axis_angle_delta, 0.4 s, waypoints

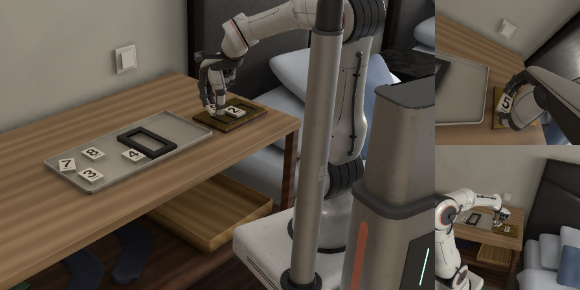R 569 18 68, -2 0 -100, 99 -13 -1, 55, tips 21 28 176, 33 105 178, 9 104 177, -15 61 79, -31 59 72. Base. Camera -770 776 785, 76 -44 -48, -49 -87 1

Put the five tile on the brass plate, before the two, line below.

position: 0.4 -2.1 0.1; rotation: 0.03 -0.04 1.00 15.5; gripper: 4.0; thumb: 0.1 1.0 -0.1; index: -0.1 -0.5 -0.1; middle: 0.0 -0.5 -0.1; ring: 0.0 0.1 0.0; little: 0.1 0.0 0.0
base: 0.0 0.0 0.0
